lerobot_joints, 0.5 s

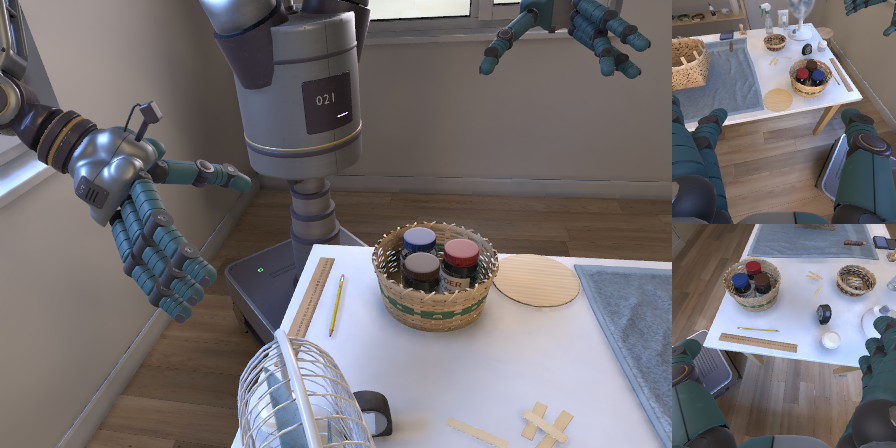R joints 52 40 1 100 50 52 -56, 613 -477 239, 49 62 -62, 79 -61 1, 202, tips 0 -150 208, 37 148 215, 0 148 215, -37 148 215. L joints 38 29 0 122 67 47 -68, 608 265 341, 48 -70 -52, -83 -55 -2, 202, tips 0 118 232, 37 -164 207, 0 -115 235, -37 -164 207. Torso joints 223. Camera 1238 -660 632, -73 44 -53, 55 83 -8
{"right_j1.pos": 51.8, "right_j2.pos": 39.9, "right_j3.pos": 0.6, "right_j4.pos": 99.9, "right_j5.pos": 50.4, "right_j6.pos": 51.6, "right_j7.pos": -56.3, "right_grip.pos": 100, "right_thumb_x.pos": 0.0, "right_thumb_y.pos": -149.7, "right_thumb_z.pos": 208.2, "right_index_x.pos": 36.8, "right_index_y.pos": 148.1, "right_index_z.pos": 215.1, "right_middle_x.pos": 0.0, "right_middle_y.pos": 148.1, "right_middle_z.pos": 215.1, "right_ring_x.pos": -36.8, "right_ring_y.pos": 148.1, "right_ring_z.pos": 215.1, "left_j1.pos": 38.5, "left_j2.pos": 28.9, "left_j3.pos": 0.0, "left_j4.pos": 122.3, "left_j5.pos": 67.4, "left_j6.pos": 47.3, "left_j7.pos": -67.5, "left_grip.pos": 100, "left_thumb_x.pos": 0.0, "left_thumb_y.pos": 118.0, "left_thumb_z.pos": 232.2, "left_index_x.pos": 36.8, "left_index_y.pos": -164.2, "left_index_z.pos": 206.5, "left_middle_x.pos": 0.0, "left_middle_y.pos": -114.9, "left_middle_z.pos": 235.0, "left_ring_x.pos": -36.8, "left_ring_y.pos": -164.2, "left_ring_z.pos": 206.5, "t1.pos": 223.4}

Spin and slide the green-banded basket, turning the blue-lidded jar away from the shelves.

{"right_j1.pos": 40.0, "right_j2.pos": 34.5, "right_j3.pos": 1.5, "right_j4.pos": 113.2, "right_j5.pos": 55.1, "right_j6.pos": 29.6, "right_j7.pos": -49.5, "right_grip.pos": 100, "right_thumb_x.pos": 0.0, "right_thumb_y.pos": -150.2, "right_thumb_z.pos": 209.0, "right_index_x.pos": 36.9, "right_index_y.pos": 148.2, "right_index_z.pos": 215.0, "right_middle_x.pos": 0.0, "right_middle_y.pos": 148.2, "right_middle_z.pos": 215.0, "right_ring_x.pos": -36.9, "right_ring_y.pos": 148.2, "right_ring_z.pos": 215.0, "left_j1.pos": 38.4, "left_j2.pos": 28.8, "left_j3.pos": 0.0, "left_j4.pos": 122.4, "left_j5.pos": 67.3, "left_j6.pos": 47.3, "left_j7.pos": -67.5, "left_grip.pos": 94, "left_thumb_x.pos": 0.0, "left_thumb_y.pos": 111.9, "left_thumb_z.pos": 231.4, "left_index_x.pos": 36.9, "left_index_y.pos": -164.0, "left_index_z.pos": 206.1, "left_middle_x.pos": 0.0, "left_middle_y.pos": -107.9, "left_middle_z.pos": 234.7, "left_ring_x.pos": -36.9, "left_ring_y.pos": -164.0, "left_ring_z.pos": 206.1, "t1.pos": 223.5}
